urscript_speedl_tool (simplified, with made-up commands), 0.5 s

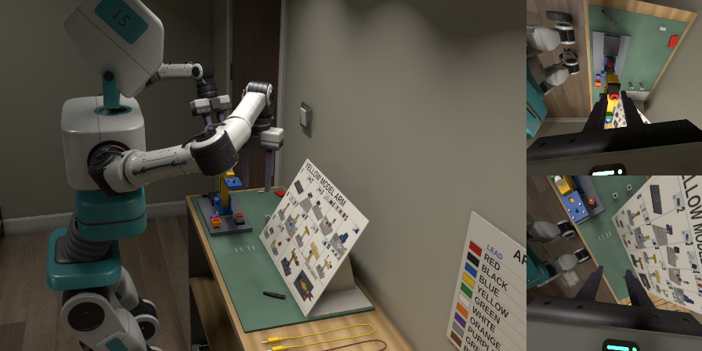R -1 631 1366, 0 100 0, 95 0 -30, 52. L -125 651 1704, 25 89 -37, 85 -1 53, 32. Base. Camera 1706, 1 40 91, 100 -3 0

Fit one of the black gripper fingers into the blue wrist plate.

right: speedl(in_tool([-0.103, 0.030, -0.076, 0.00, 0.00, 0.00]), a=5)
right: rq_move(151)
left: speedl(in_tool([0.016, 0.009, -0.088, 0.00, 0.12, -0.22]), a=5)
left: rq_move(191)
set_base([0.000, 0.000, 0.000])
